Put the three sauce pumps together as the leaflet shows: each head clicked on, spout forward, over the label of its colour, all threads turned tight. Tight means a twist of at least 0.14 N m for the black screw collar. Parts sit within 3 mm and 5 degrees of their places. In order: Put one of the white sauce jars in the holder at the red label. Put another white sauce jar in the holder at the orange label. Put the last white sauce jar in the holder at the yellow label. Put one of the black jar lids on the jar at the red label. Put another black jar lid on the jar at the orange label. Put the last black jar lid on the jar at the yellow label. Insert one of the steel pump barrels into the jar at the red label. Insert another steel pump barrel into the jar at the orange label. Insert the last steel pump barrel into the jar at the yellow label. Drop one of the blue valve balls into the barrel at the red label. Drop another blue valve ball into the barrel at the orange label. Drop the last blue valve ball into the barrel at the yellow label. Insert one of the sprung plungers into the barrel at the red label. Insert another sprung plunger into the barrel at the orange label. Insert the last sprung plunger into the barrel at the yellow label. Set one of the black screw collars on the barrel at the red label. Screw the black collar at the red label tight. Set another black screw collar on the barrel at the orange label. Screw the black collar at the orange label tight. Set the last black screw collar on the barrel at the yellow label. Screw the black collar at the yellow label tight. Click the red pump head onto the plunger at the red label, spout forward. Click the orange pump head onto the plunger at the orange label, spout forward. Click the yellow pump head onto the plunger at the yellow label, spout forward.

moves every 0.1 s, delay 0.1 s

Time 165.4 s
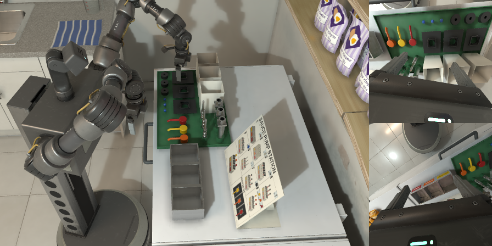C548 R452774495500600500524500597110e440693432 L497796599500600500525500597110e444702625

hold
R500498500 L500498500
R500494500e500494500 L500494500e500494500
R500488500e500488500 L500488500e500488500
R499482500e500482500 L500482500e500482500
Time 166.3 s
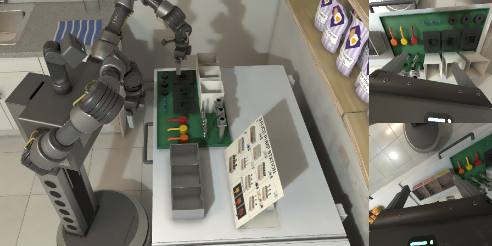C548 R452763494500600500525500597110e440684432 L497784599500600500525500597110e443693624

R500479500e501479500 L500479500e500479500
R500479500e500479500 L500479500e500479500
R500480500e500479500 L500480500e500479500
R499479500e500479500 L499479500e500479500
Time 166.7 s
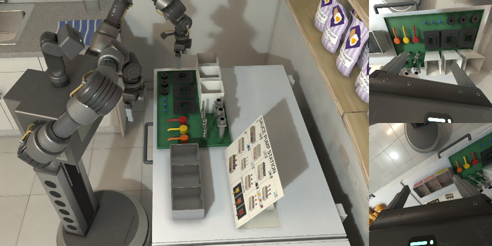C548 R452754495500600500524500597110e439675432 L497775599500600500525500597110e443684624

R499480499e501480500 L499480500e500480500
R500479499e500479500 L500479500e500479500
R500479500e500479500 L500479500e500479500
R500479500e500479500 L500478499e500479500
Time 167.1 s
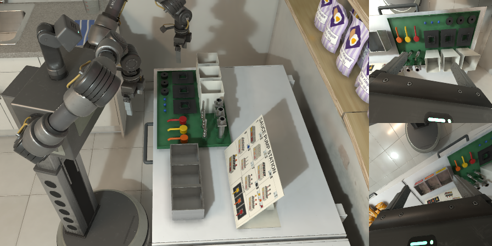C548 R452745494500600500524500597110e439666432 L497766600500600500525500597110e443675624

R500480500e501480500 L500479499e500480500
R500480500e500480500 L500480500e500480500
R500480500e500480500 L500480500e500480500
R500480500e500479500 L500480500e500480500
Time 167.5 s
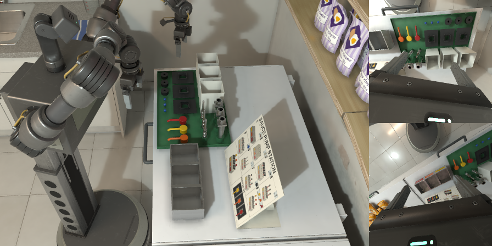C548 R452736495500600500524500597110e439658432 L497758599500600500525500597110e443666624

R499481500e501480500 L500481500e501480501
R499483500e503481500 L499483500e502481501
R500488499e504486500 L499488499e502485502
hold
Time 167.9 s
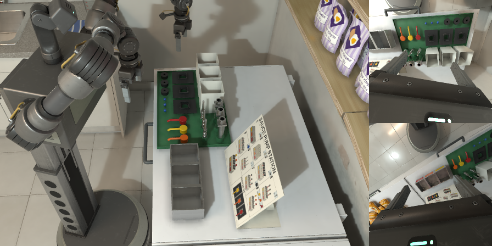C548 R452729495500600500524500597110e440649432 L497750599500600500525500597110e443658624

L501499500
hold
hold
hold
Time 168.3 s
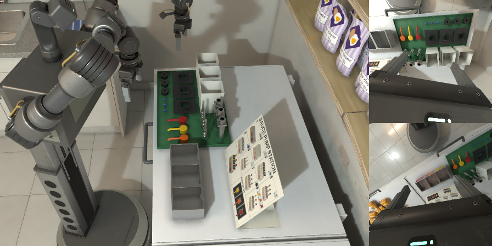C548 R452729494500600500524500597110e441648432 L497750599500600500525500597110e444656625

R499499500
B500500495
B501500486
B501500474
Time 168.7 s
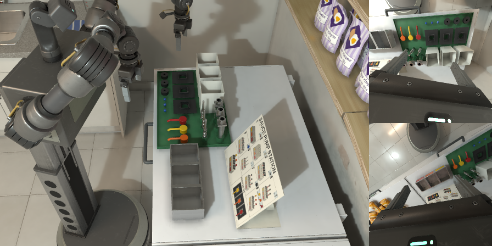C548 R452728494500600500525500597110e440648432 L497750599500600500525500597110e444656625

B502500463
L501499497 B502500453
R500500497 L501499496 B503500444
B503500436
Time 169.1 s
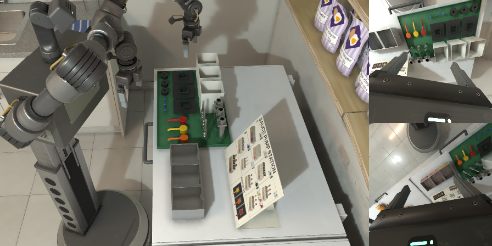C548 R451728485500600500536500593110e434648426 L509750583500600500536500593110e457656617

B503500429
B503500425
R499499499 B504500421
L499499499 B504500419
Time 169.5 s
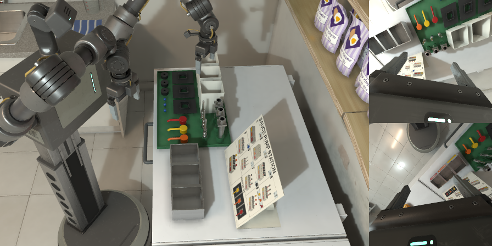C548 R448728470500600500553500585110e418648414 L522750557500600500553500585110e479656597

B504500419
B504500419
B504500422
B503500428
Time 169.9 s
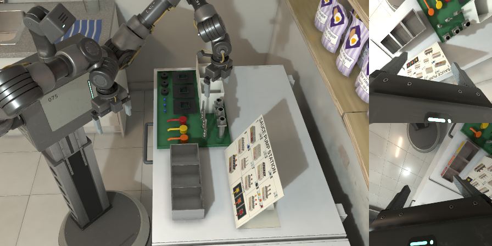C548 R439728450500600500573500568110e397648405 L533750514500600500573500568110e501656568

B503500433
B503500441
L500500502 B503500449
R500500501 B502500459
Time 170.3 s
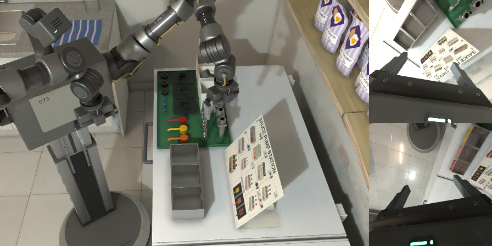C548 R429728439500600500585500553110e379648402 L534750483500600500585500553110e512656541

B502500469
L500499502 B501500480
hold
R501500502 L500500503 B492500499
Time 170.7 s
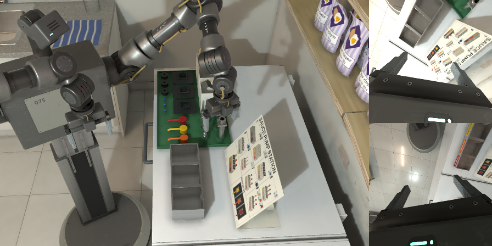C548 R424728434500600500589500546110e370648402 L532750470500600500589500546110e516656527

B477500501
B461500501
R495497508 B452500501
B450500501
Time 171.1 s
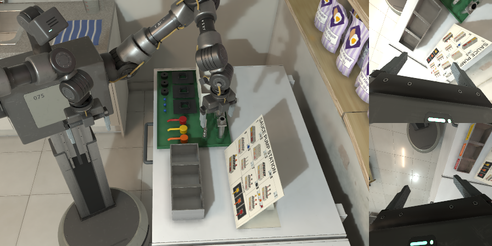C548 R420729443500600501589500546110e366648410 L528751478499600501589500546110e512656534

B455500501
B468500501
B485500501
B498500507
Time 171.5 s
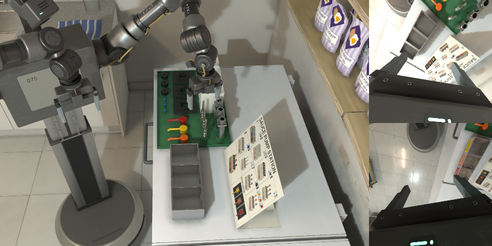C548 R410727462501600499589500546110e358648426 L518749498500600499589500546110e504656551

B504500519
L503501497 B505500535
R499499504 B505500549
R498498509 L498498509 B505500561
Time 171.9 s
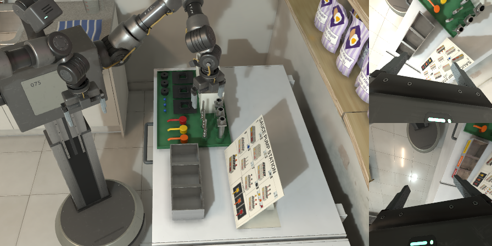C548 R417729460500600501585500552110e363648425 L523750504500600501585500552110e502656558

B506500569
L500500502 B507500573
B508500573
B508500569
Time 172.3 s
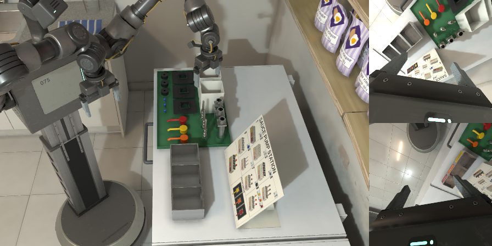C548 R429728472500600500573500568110e383648425 L524750537500600500573500568110e494656583

B507500562
B505500552
B503500540
B502500524
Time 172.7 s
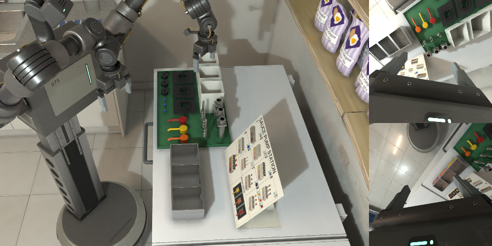C548 R439728481500600500560500580110e403648428 L521750561500600500560500580110e483656603

L499500497
R500500495
L501499495
hold
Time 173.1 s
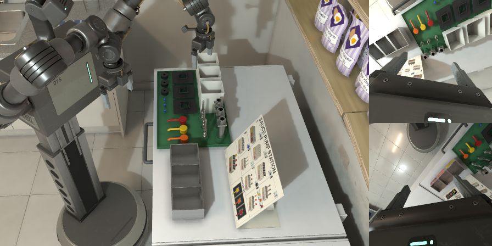C548 R440728483500600500558500582110e407648429 L520750564500600500558500582110e479656607

hold
hold
hold
hold
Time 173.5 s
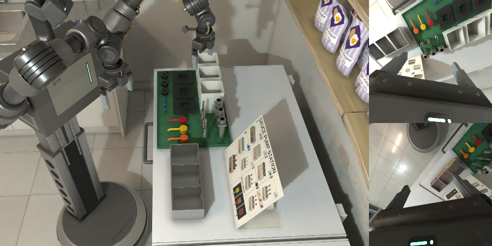C548 R440728483500600500558500581110e407648429 L520750564500600500558500581110e480656607

hold
hold
hold
L500500501
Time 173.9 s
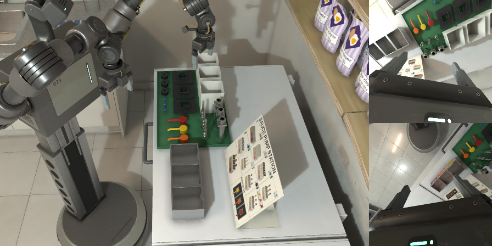C548 R440728482500600500558500581110e407648429 L520750564500600500558500581110e480656607

L501500504500501500500
L503499508499502499500
L505498512499503498500
L506498516499504497500
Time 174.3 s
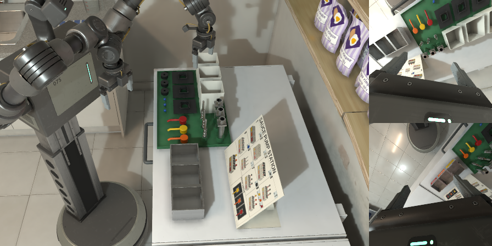C548 R440728482500600500558500581110e407648429 L521749566501600499560500580110e479657608

L506498521499505497500
L507499526498507496500
L508500530498508496500
L508503533499509496500
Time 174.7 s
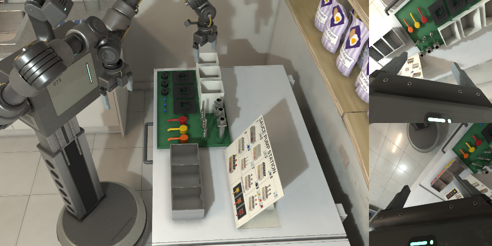C548 R440728482500600500558500581110e407648429 L524749575505600496566499575110e475659615

L507506535499511496500
L505509537499512496500
L503513537499514496500e485521527
L502517537499516496500e486526527
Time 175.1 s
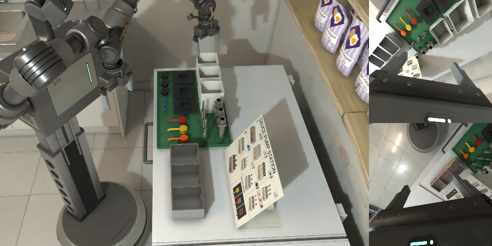C548 R440728482500600500558500581110e407648429 L527752590510599493577497564110e469665625

L500522535500518497500e488530526
L499526533500519497500e491532523
L498530527500521498500e493534521
L498534522500524498500e496536518
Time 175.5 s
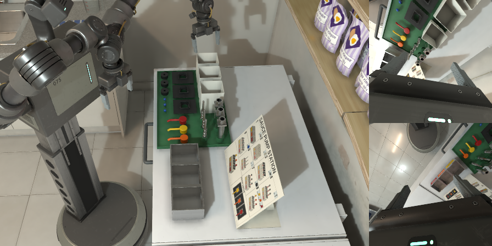C548 R440728483500600500558500581110e407648429 L527761604512599488591494541110e464677636

L497537517501526498500e499536514
L497538512501527498500e502537511
L498538507502529498500e505538508
L499537502502531498500e508535504
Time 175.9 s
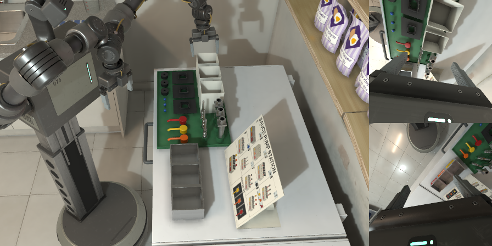C548 R440728482500600500558500581110e407648429 L526777611509598484599491505110e463692643

L500536497502532499500e512533500
L502533494502532499500e514529497
L504530491503533498500e516528495
L505527491504533498500e517524493
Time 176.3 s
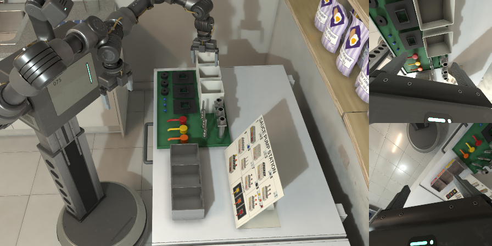C548 R440728483500600500558500581110e407648429 L526792610504599484591490460110e468706643

L506522490503533498500e518518491
Re499500500 L506519491504532498500e517515489
L508513491504530497500e518511489
L509510492504529498500e517507488
